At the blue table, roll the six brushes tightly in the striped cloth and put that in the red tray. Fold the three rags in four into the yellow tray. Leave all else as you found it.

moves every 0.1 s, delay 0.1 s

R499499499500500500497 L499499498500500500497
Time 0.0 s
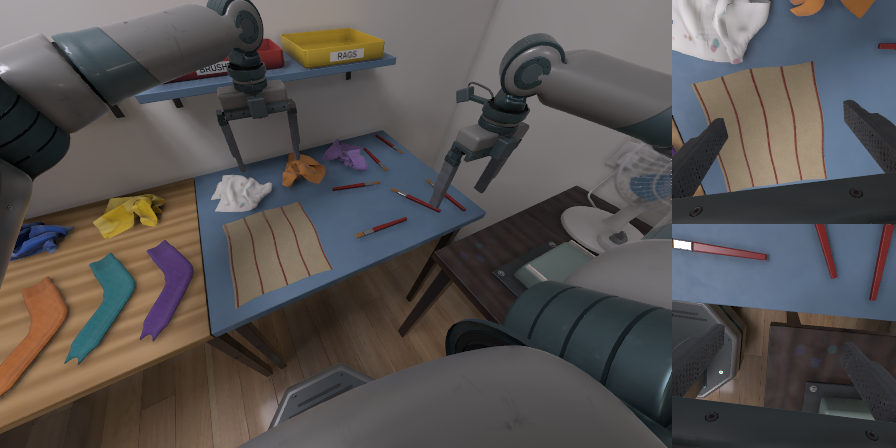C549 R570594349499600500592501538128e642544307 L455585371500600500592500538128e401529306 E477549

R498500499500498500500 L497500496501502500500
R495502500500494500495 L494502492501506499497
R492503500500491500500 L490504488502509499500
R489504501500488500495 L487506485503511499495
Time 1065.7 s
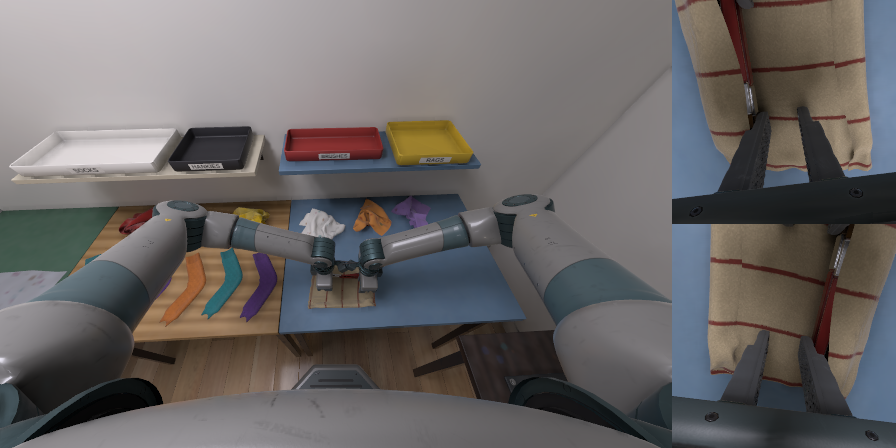C552 R521701331497600508500492600032e597594321 L489702333504600508499508400030e409601323 E500552

R504495495506500500493
R509496498508500500500
R516497501511501499493
R525499504513501498500
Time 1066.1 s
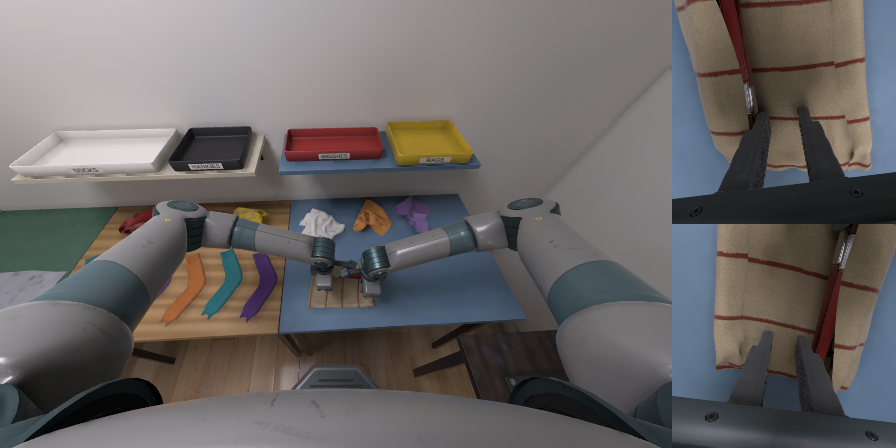C552 R523700330497599516500484599018e600595320 L489702333504600508499508400030e409601323 E500552

R530499505515501498494 L500499499
R529498505514500498500
R523497505512500499496e517502489
R515498506509500499500
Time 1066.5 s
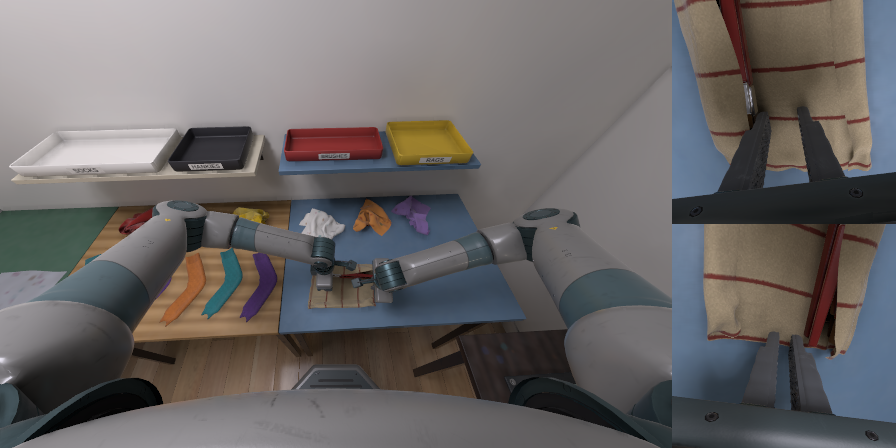C552 R533700332499594533500467594006e607597314 L489702333504600508499508400030e409601323 E500552

R509500509506500499500
R504501511504500499500
R503501512503500500494
R502501511503500500500
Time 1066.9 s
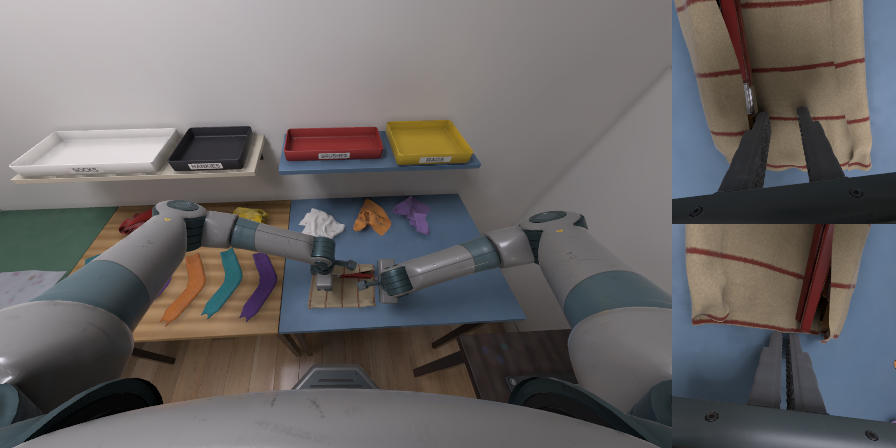C552 R537700336500592540500460592000e610597313 L489701333504600508499508400030e409600323 E500552

R502500510
R500500506
hold
hold
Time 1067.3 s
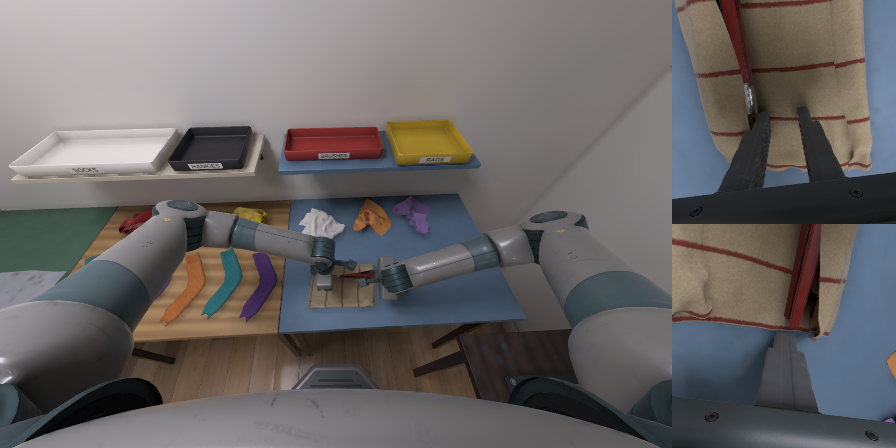C552 R537700339500591542500458591000e610597312 L489701333504600508499508400030e409600323 E500552

hold
R500500500496500500500
R500500501491500500500
R500500503486500500500
R500500502483500500500
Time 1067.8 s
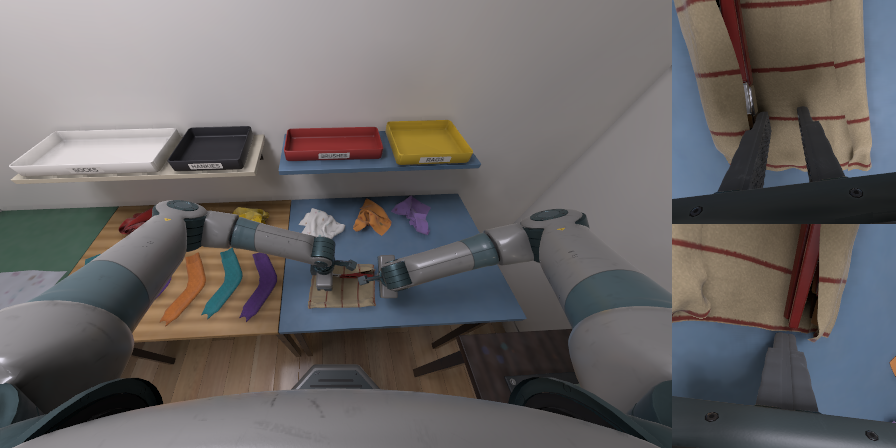C552 R537700340500593538500462593000e610596314 L489701333504600508499508400030e409600324 E500552

R499499502485500500500
R499499501488500500500
R498499500493500500500
R497499500e493495506
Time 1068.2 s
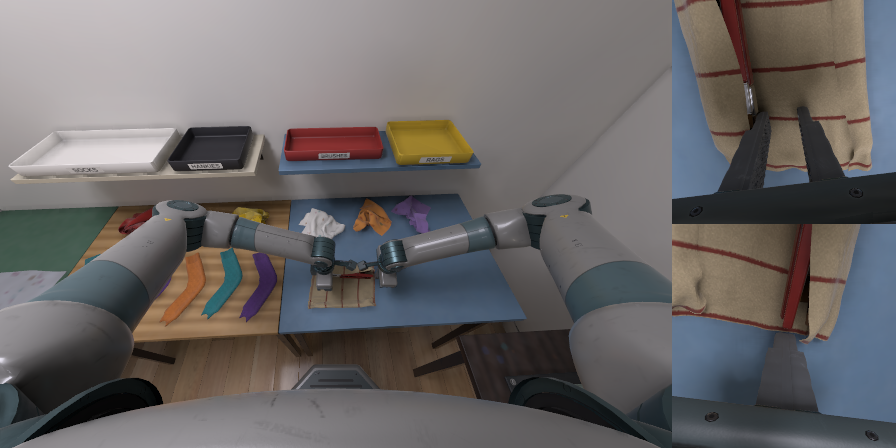C552 R537701340500598520500480598000e608590317 L489701333504600508499508400030e409600323 E500552

R495499499
R493499499
R491499499
R490499499
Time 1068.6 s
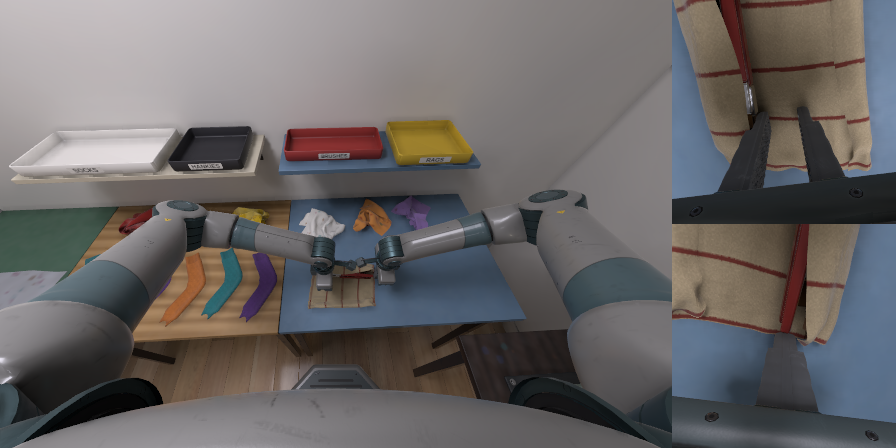C552 R536701341500598517500483598000e606589319 L489701333504600508499508400030e409601323 E500552

R490499499
R491499499
R492499499
R492499499500500500500
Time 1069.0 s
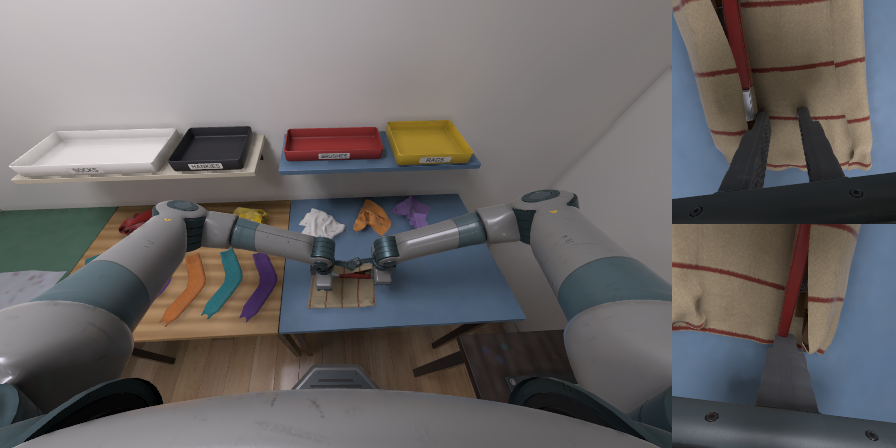C552 R533701341500598517500483598000e604590320 L489701333503600508499508400030e409600323 E500552

hold
hold
hold
hold
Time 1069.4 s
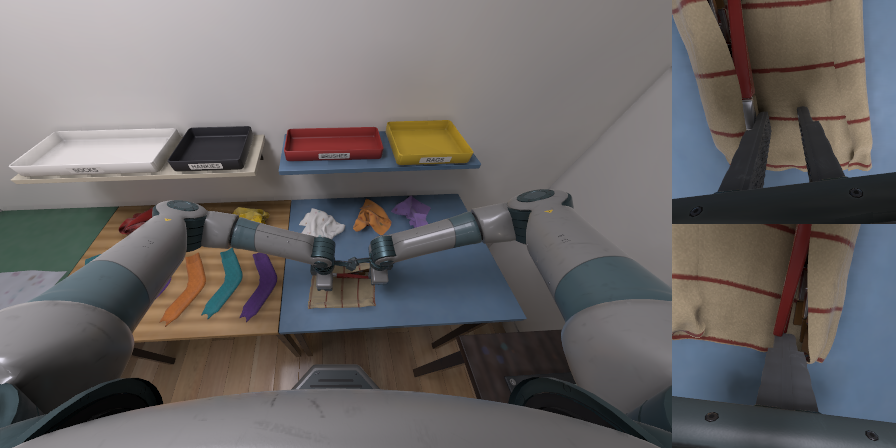C552 R531701341500598517500483598000e602590321 L489701333504600508499508400030e409601323 E500552

hold
hold
R501498498 L499498498
R503497497 L499496497500500500497
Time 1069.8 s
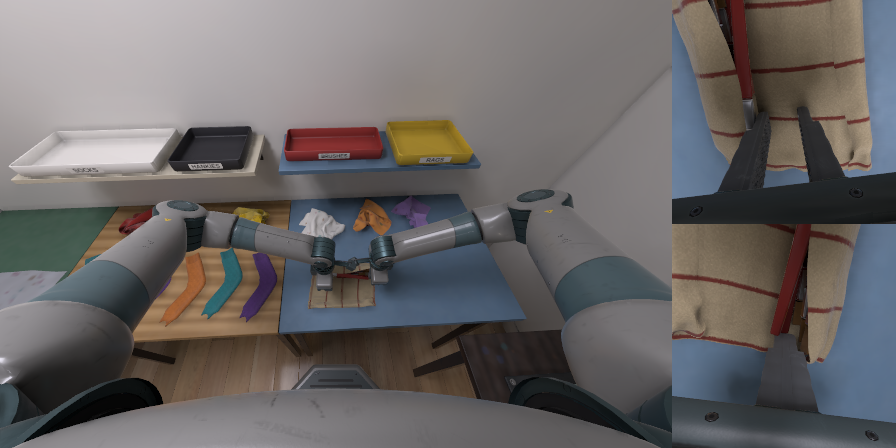C552 R531701341500598517500483598000e602590321 L489701333504600508499508400030e409601323 E500552

R504496497 L500494497
R504495495500500500510 L499492496
R502490491498500500509 L495488492500500501505e498491504
R501485486496500500515 L490484488499500502511
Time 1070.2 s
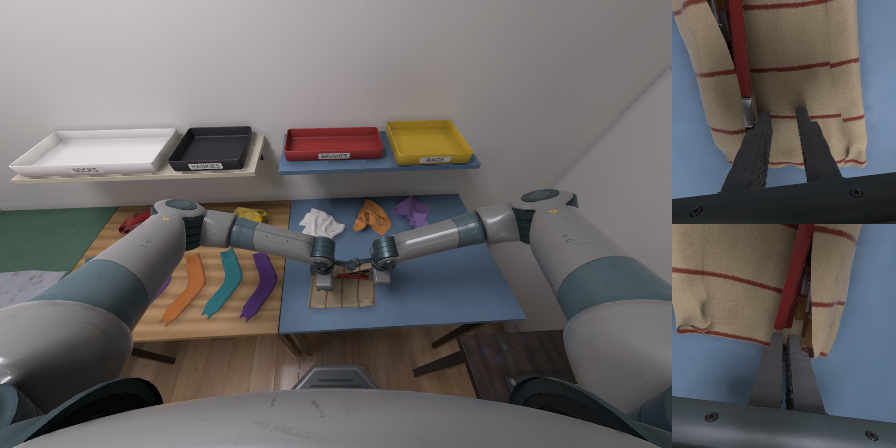C552 R532699339500599517500483599010e604590320 L489699332503600508499508400027e408600324 E500552

R499481480494500500500 L485481484498500503500
R499480475493500500516 L482481481497500503504
R498484471493500500500 L482484478496500502500
R497488468493500500512e499495502 L482488477496500501505
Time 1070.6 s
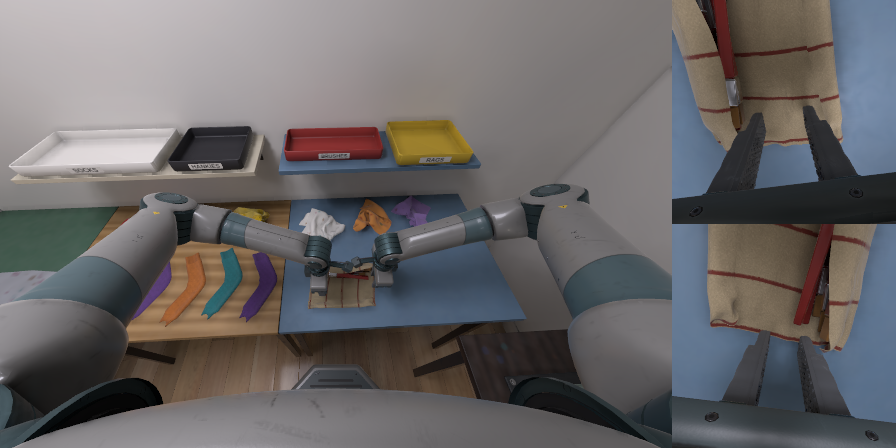C552 R532693332500599510500490599031e606586320 L484693326500600506499506400042e405596325 E500552

R495492466494500500500 L483492475496500500500
R494494466494500499507 L484494475497500500503
R494496468495500499500 L486496477497500500500
R494497474496500500500 L489497481
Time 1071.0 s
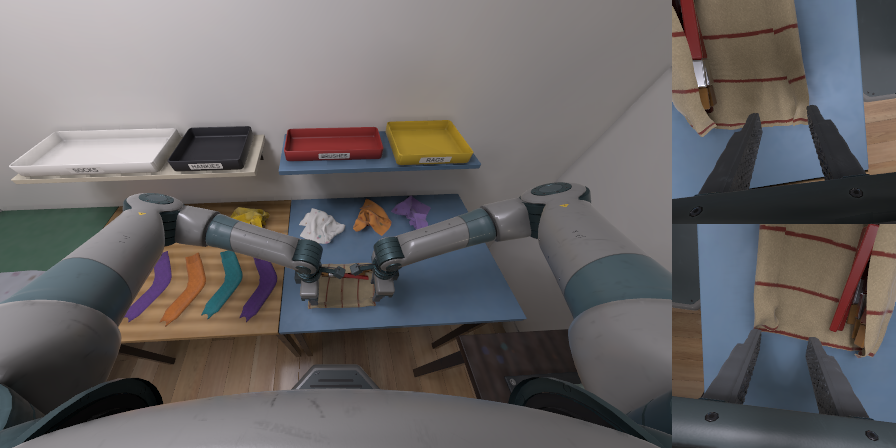C552 R530690321500600503500497600050e606585321 L478690317500600502499502400050e399594323 E500552

R497498484 L494498488
hold
L499499498
R500499499
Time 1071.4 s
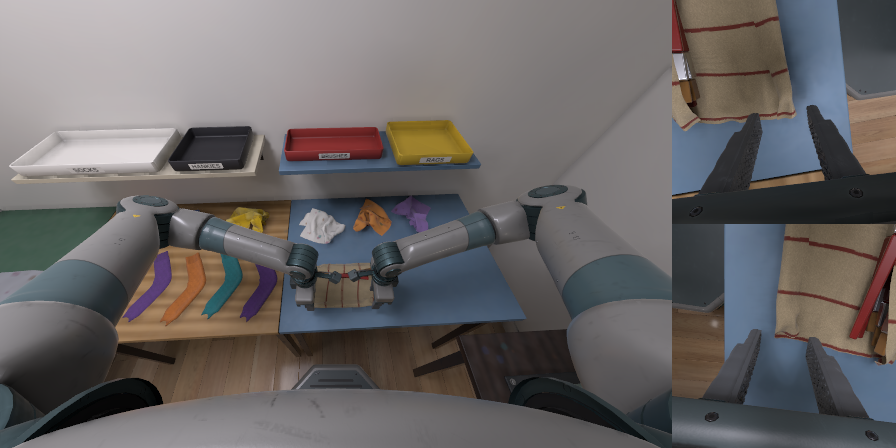C552 R529690316500600500500500600050e605587321 L476690314500600500499500400050e396595322 E500552

hold
R499500499500500500487 L500500500499500500485
R500506502498500500500 L499506501
R500513505496500500490 L499514502498500500487
R501518507495500500500 L499519502497500500500
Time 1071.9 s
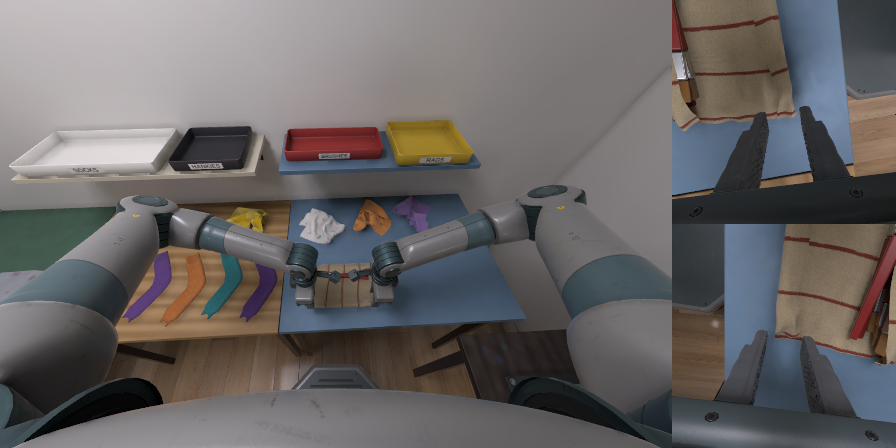C552 R529691316500600499500501600037e605587321 L475690314500600499499499400035e396595322 E500552

R500519506495500500500 L499520502497500500500
R500516504496500500500 L499517501497500500500
R500513501497500500500 L499513500
R500510499 L499510499499500500500
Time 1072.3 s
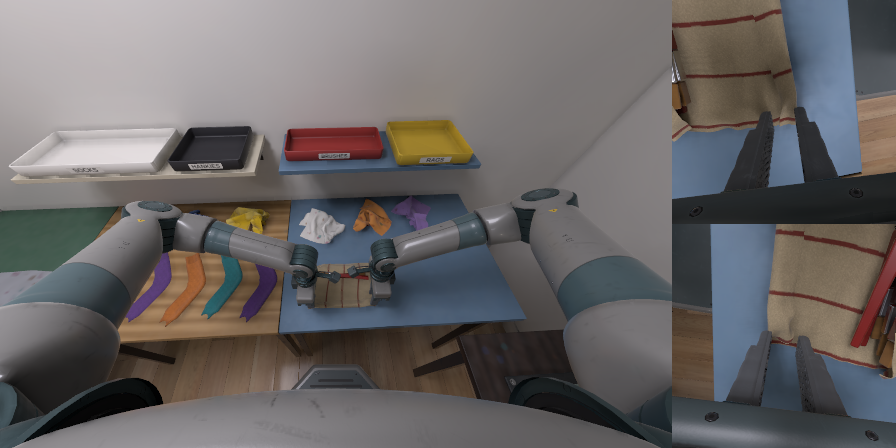C552 R529697318500600493500507600027e603590320 L475697315500600495499495400024e397598320 E500552

R500509499499500500497 L500508499499500500500
R500507499 L500507499
R500505499500500500493 L500505499499500500494
R500503500 L500503500
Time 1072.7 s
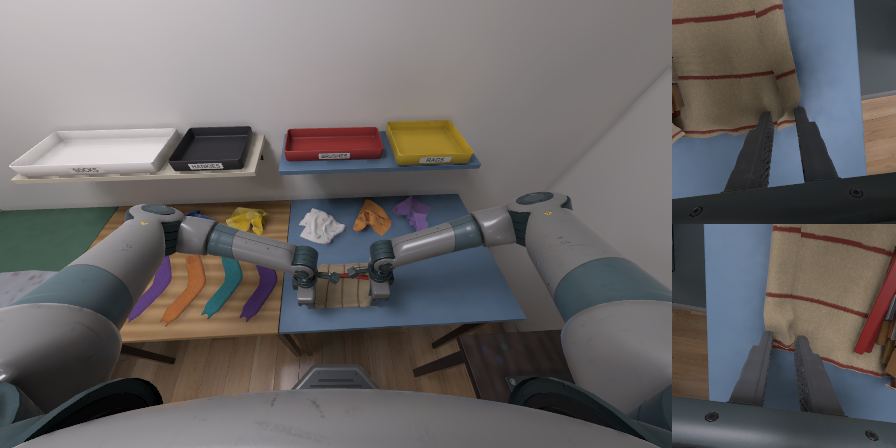C552 R529701318500600491500509600024e602592320 L475701315500600494499494400024e397600320 E500552

R500501502500500500495 L500500501500500500496
R500501503e496497503 L500499502
R500501503500500500496 L500499502501500500497
R500501503 L500499502
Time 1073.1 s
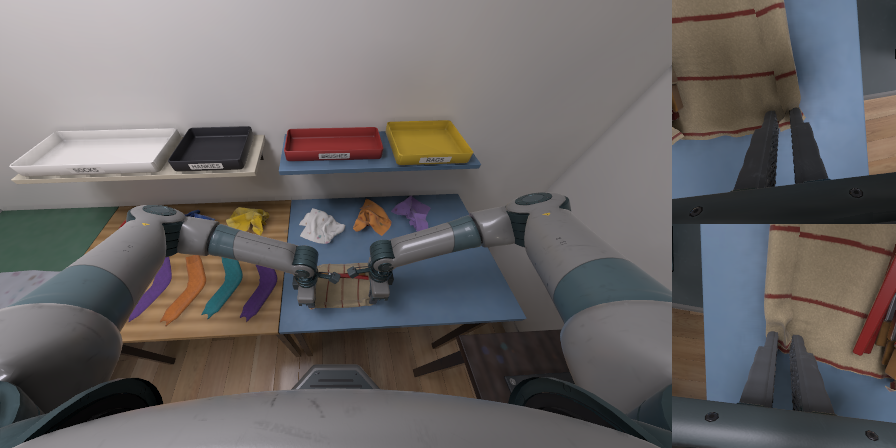C552 R529702319500600491500509600014e602592321 L475702316500600493499493400014e398600320 E500552

R500500503501500500495 L500500502500500500494
R500500503501500500495 L500499503500500500494
R500500504 L500499503
L500499502
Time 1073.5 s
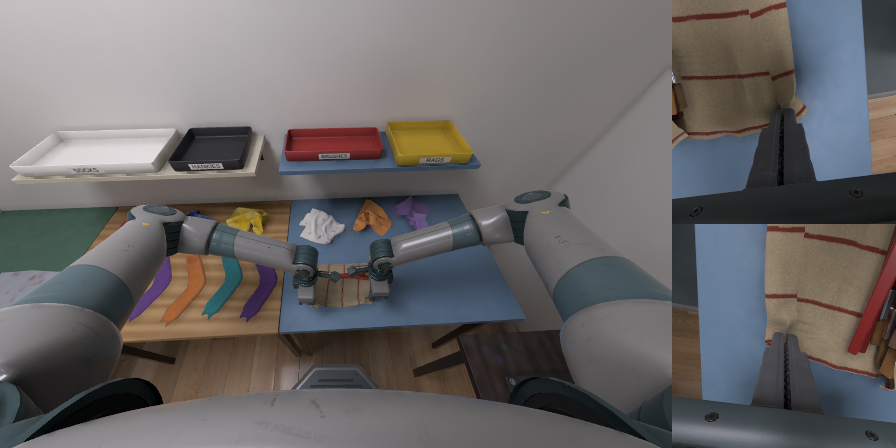C552 R529702320500600491500509600002e602591321 L475702317500600494499494400002e398600320 E500552

hold
hold
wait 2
R500497500 L500497500
R500495501501500500500 L500494501501500500500
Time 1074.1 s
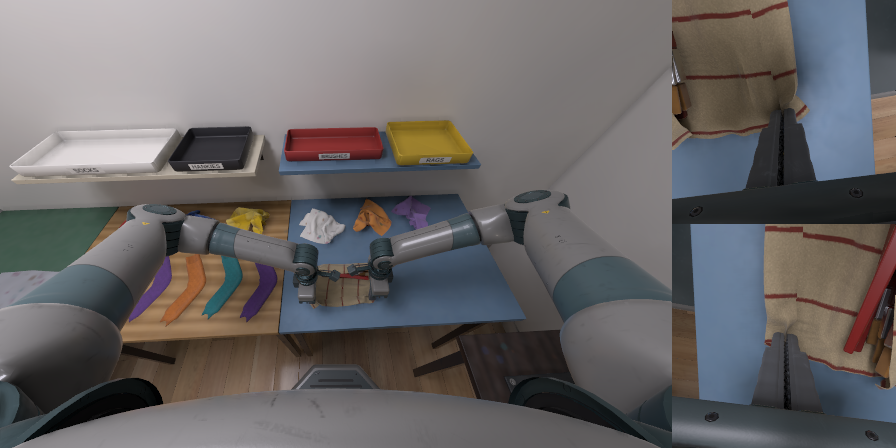C552 R529702321500600492500508600002e601591321 L475702317500600494499494400002e398600320 E500552

R500491502503500500500 L500490502
R500489502503500500500 L500488502501500500500
R500488502503500500500 L500487502502500500500e499491505
R500488503503500500500 L500487503
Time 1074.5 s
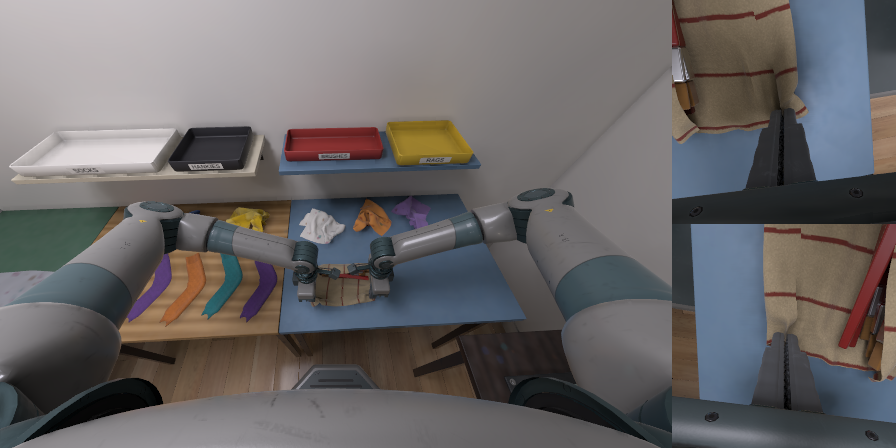C552 R530699322500600494500506600002e602590321 L475699318500600495499495400002e397598320 E500552

R500487504503500500500 L500486506502500500500
R500486505503500500500 L500486507
R501485506 L501485508502500500500
R501485506502500500500 L501484509502500500500
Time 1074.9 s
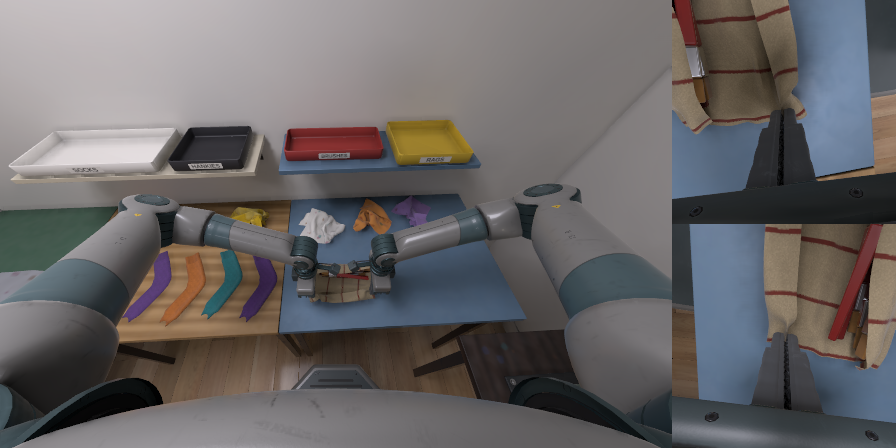C552 R530694324500600498500502600002e604587321 L475694321500600497499497400002e397594322 E500552

R501486506 L501486508502500500500
R500489505 L501488507502500500500
R500493503501500500500
hold
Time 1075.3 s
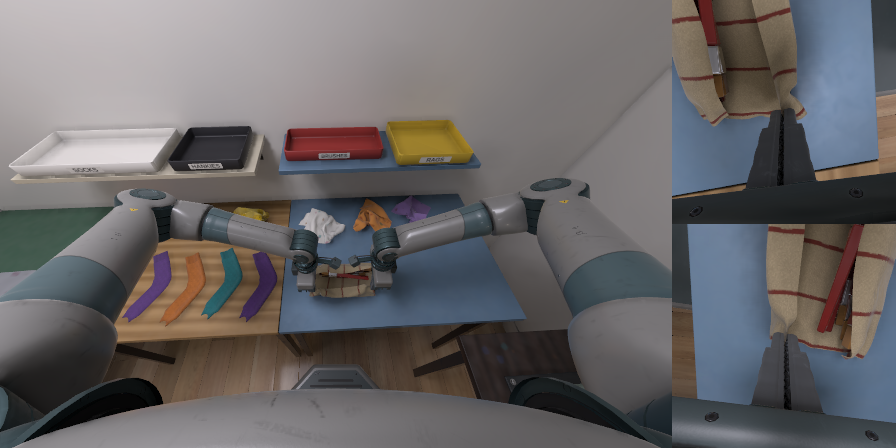C552 R530690326500600499500501600002e605584322 L476689324500600499499499400002e396592323 E500552

hold
hold
R500494500 L500493501
R501487501 L500486503
R501481503 L500479505
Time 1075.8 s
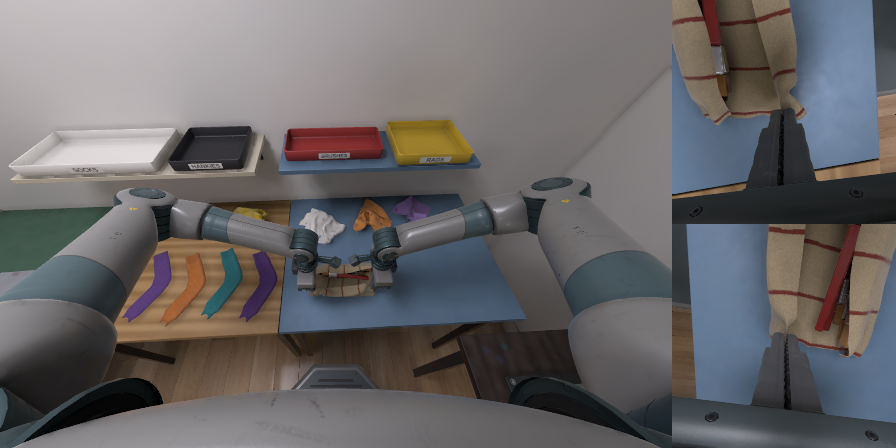C552 R530689326500600500500500600002e605583322 L476688324500600500499500400002e396591323 E500552

R502478504 L500477505
R502478505e501483504 L500476507
R501479505 L501478508
R501482508499500499500 L500481511499500500500
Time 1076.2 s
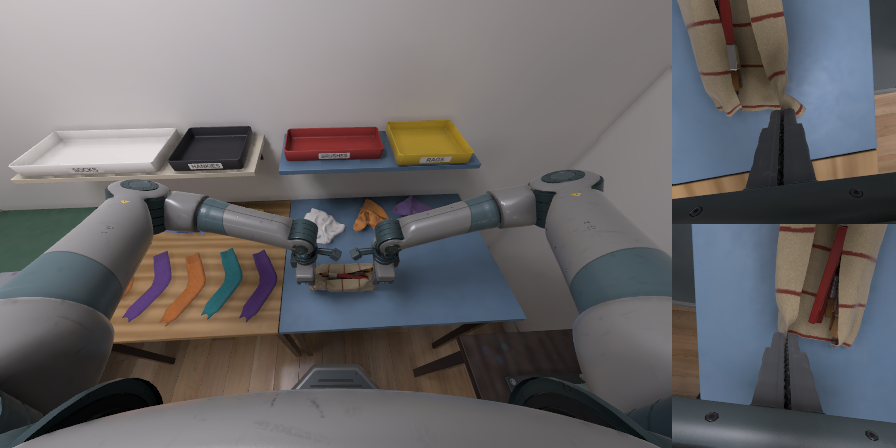C552 R531682328500600500500500600002e607578323 L476681326500600500499500400002e395586325 E500552

R501485510 L500484513
R501487513498500500500 L501486516498500500500
R501489515497500500500 L501488517497500500500
R501491516497500500500 L501490518497500500500
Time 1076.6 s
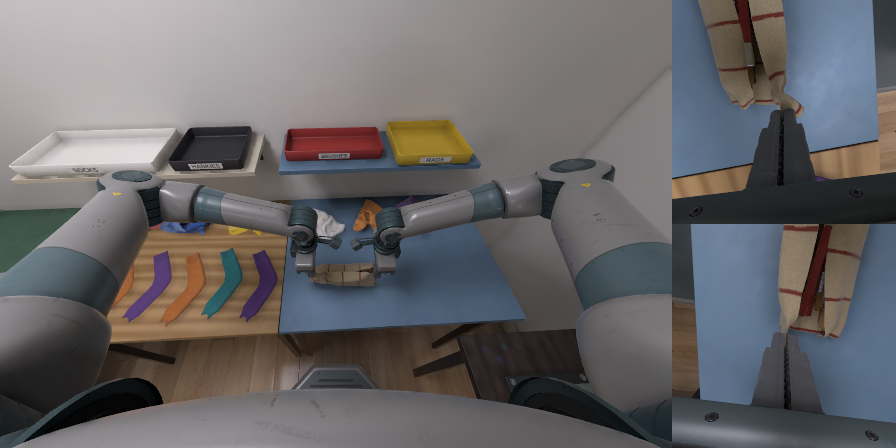C552 R531676332500600499500501600002e607574324 L476675331500600498499498400002e395582326 E500552

R500493517497500500500 L501493519497500500500e506491505
R500497517497500500500 L501497520497500500500e508493505
R501499518497500500500 L501500520497500500500
R501502519497500500500 L501503520497500500500
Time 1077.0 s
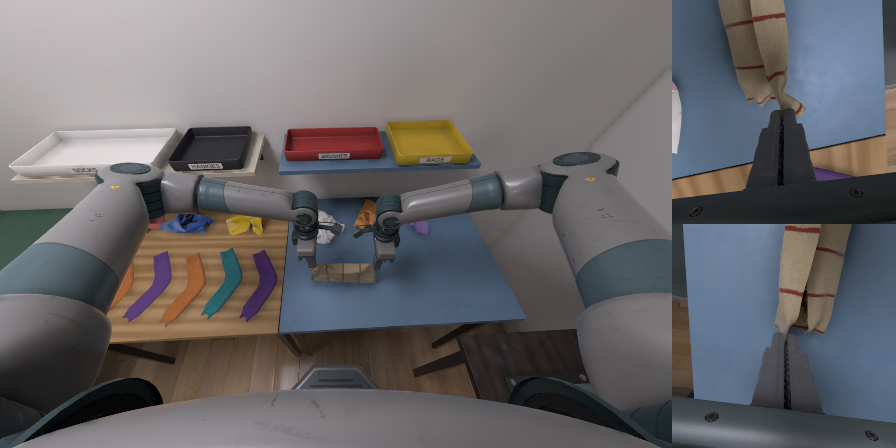C552 R531674338500600495500505600002e606571325 L476672338500600494499494400002e397578328 E500552

R501503519497500500500 L501504520498500500500
R500504516 L501504517498500500500
R500503513499500500500 L501503513
R500501507499500500500 L500502507499500500500
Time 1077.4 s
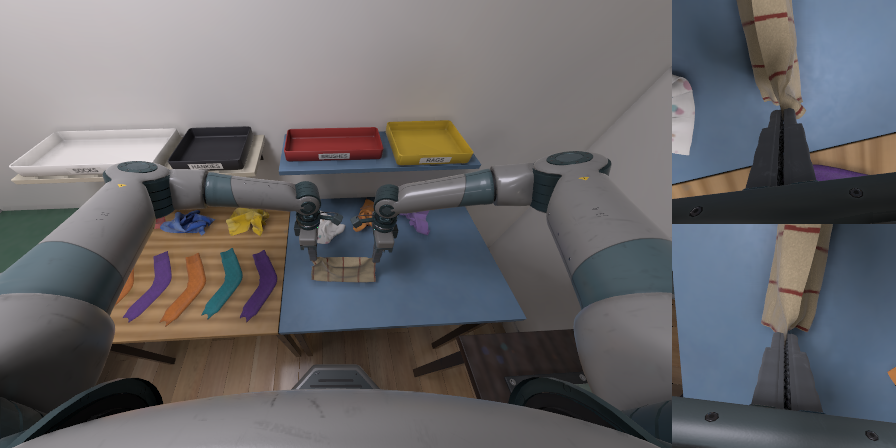C552 R532675345500600491500509600002e603572326 L477674346500600490499490400002e400579329 E500552

hold
hold
hold
hold
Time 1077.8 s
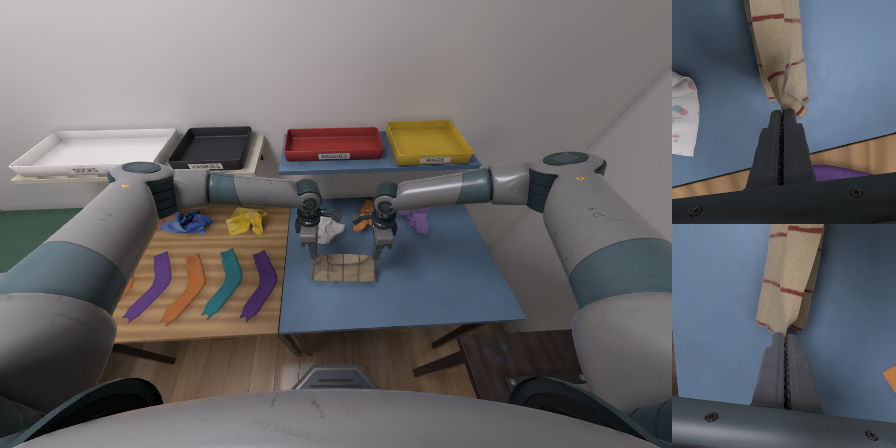C552 R532676347500599489500511599002e603572326 L477675348500599489499489401002e401579329 E500552

hold
R501499503 L500498503
R501497507 L500497507
R500496510 L500497511
R500496512 L500497512
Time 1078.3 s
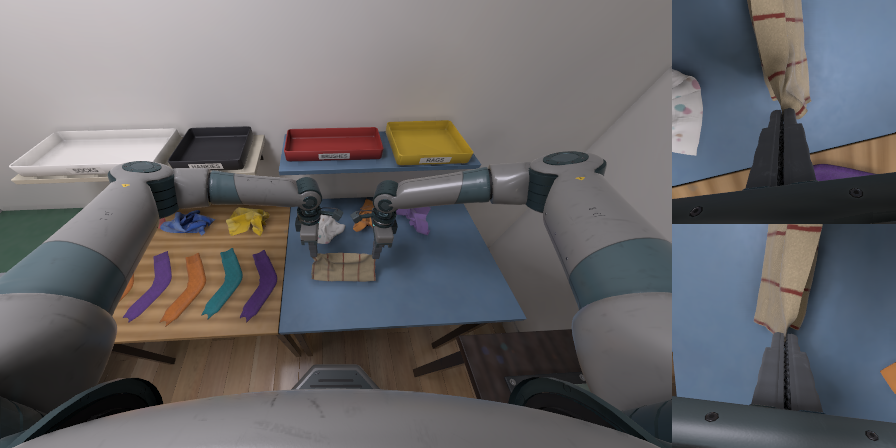C552 R532676349500599489500511599002e603572326 L477674350500599489499489401002e401579329 E500552

R500499512 L500499512
R500500512 L500500511
R499502510 L500502510
R500503509 L500503510
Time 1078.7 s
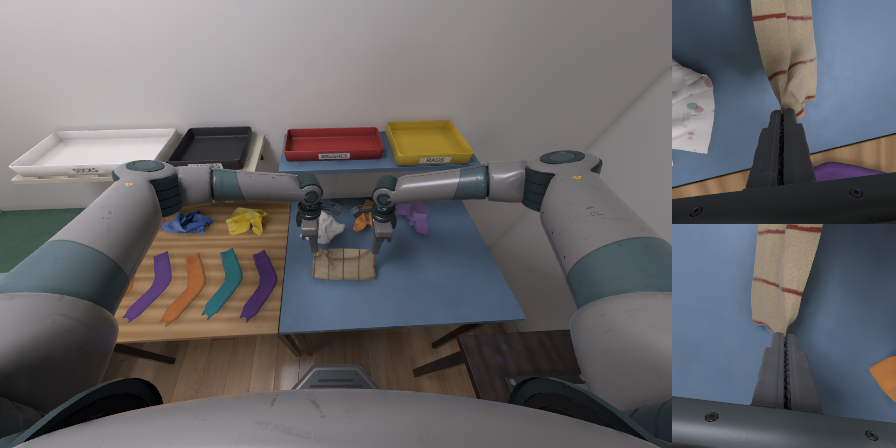C552 R532675354500599489500511599002e601572327 L477674354500599489499489401002e403579330 E500552

R500504508 L500504508
R500503506e493501503 L501503506
hold
R500500501 L500500501
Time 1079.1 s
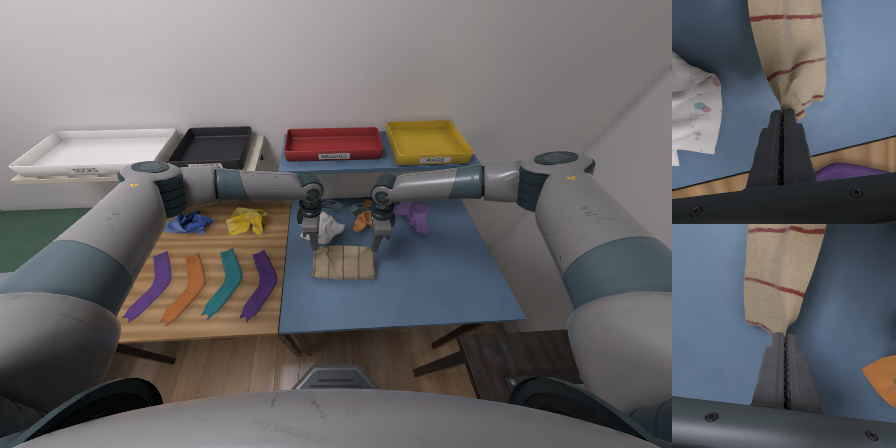C552 R532677357500599489500511599002e599573327 L477676357500599489499489401002e405580330 E500552

hold
hold
hold
R500502504 L500503504
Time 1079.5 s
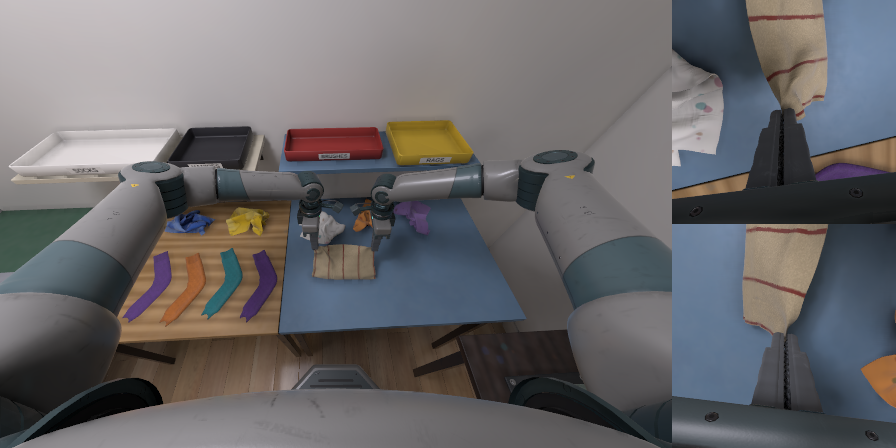C552 R532677357500599490500510599002e599572328 L477676358500599489499489401002e405580330 E500552

R500506509 L500507508
R499509512 L500511512
R499512514 L500513513
R499513513 L500514512
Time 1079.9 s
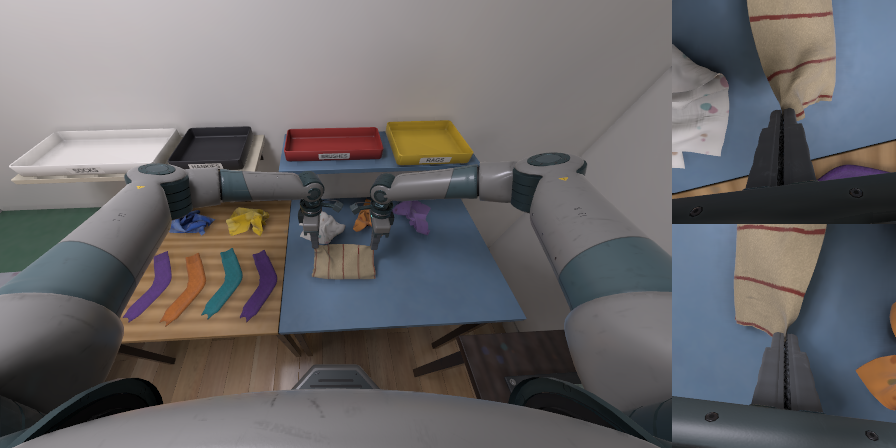C552 R532680360500599489500511599002e597574328 L477679361500599489499489401002e407581330 E500552

R500514511 L500515510
R500515508 L499515508e512508501
R500515506 L499515507
R500515505 L500515505
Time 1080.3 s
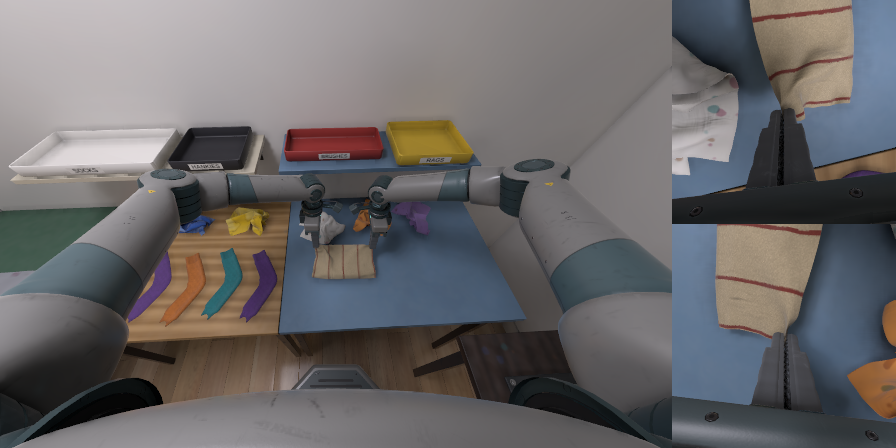C552 R532685364500599489500511599002e594578329 L477685365500599489499489401002e410584330 E500552

R500515504 L500515503
R500514502 L499514502
R500511502 L499511502
L500507501
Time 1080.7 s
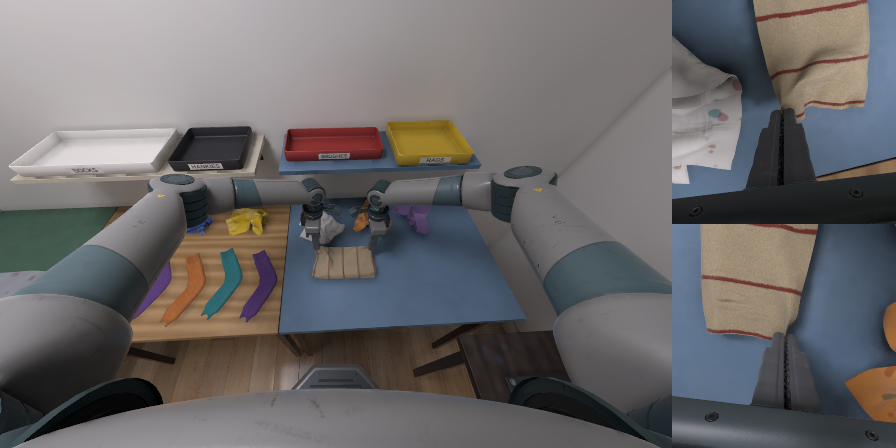C552 R532691366500599489500511599002e591582328 L477690366500599489499489401002e413588330 E500552

R500502499
hold
hold
R500499499
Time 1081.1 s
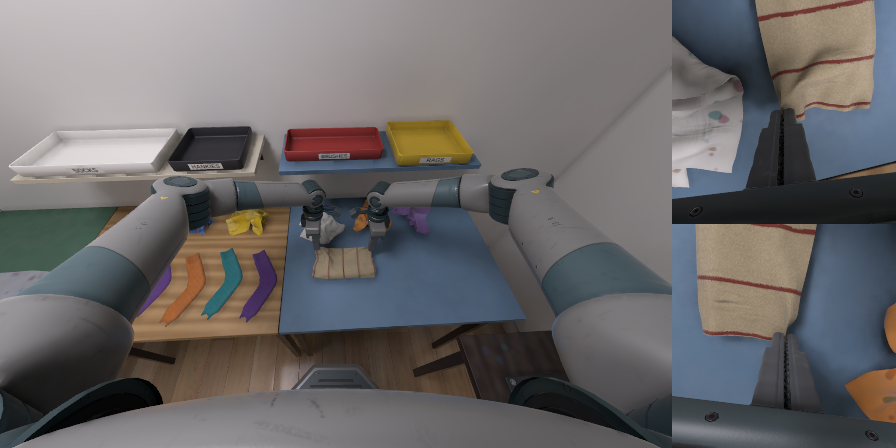C552 R532692366500599490500510599002e591583328 L477692367500599489499489401002e414589330 E500552

R499500499
R499503499501500500500 L500503499501500500500
R499507499502500500500 L500508500502500500500
R500510500503500500500 L500512500502500500500
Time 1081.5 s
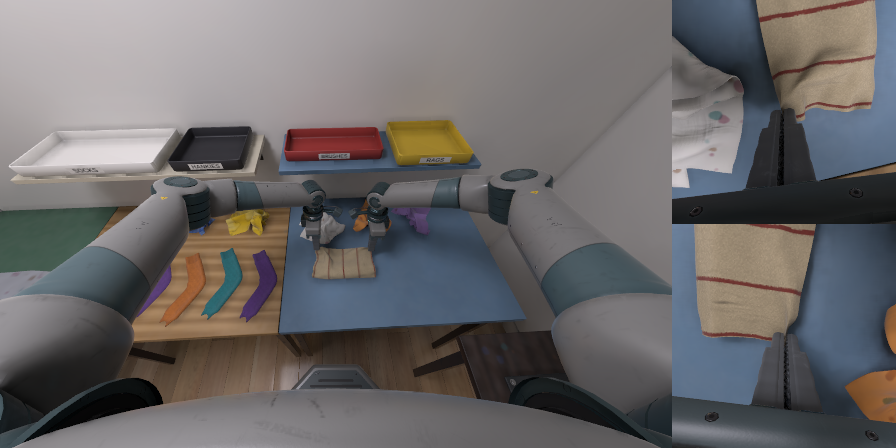C552 R532693366500600490500510600002e591583328 L477692367500599490499490401002e414589330 E500552

R500511500503500500500e495505500 L499513500503500500500
R500511499503500500500 L500513499503500500500
R500511497503500500500 L500513497504500500500
R500510496503500500500 L500511496
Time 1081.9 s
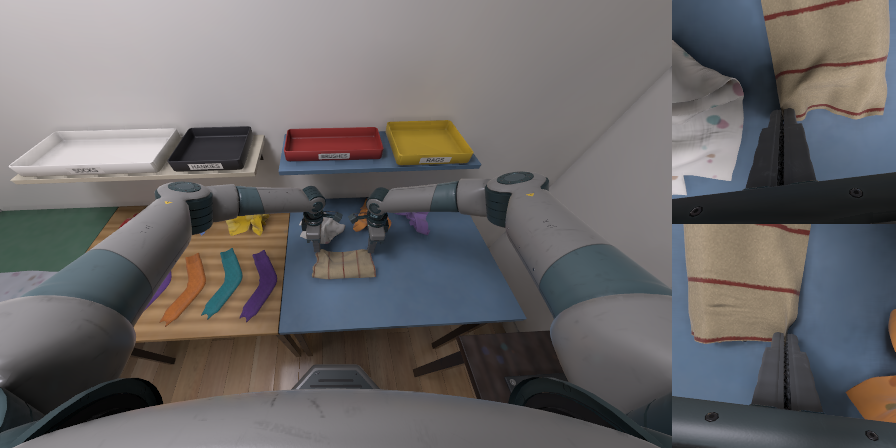C552 R532697366500600494500506600002e590585328 L477698367500600493499493400002e414592329 E500552

R500508496503500500500 L499508496503500500500
R500505497 L499504497
hold
hold
